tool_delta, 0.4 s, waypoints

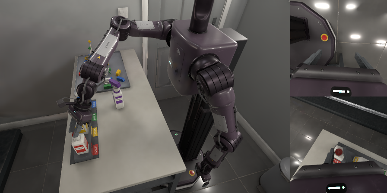R -313 592 395, -38 83 -42, -72 1 69, 28. L 383 1181 419, 1 100 1, 20 0 -98, 110. Base. Camera 1625, 0 69 72, 100 0 0

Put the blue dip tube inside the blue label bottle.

R512513466498500499508 L500499500 B500500500
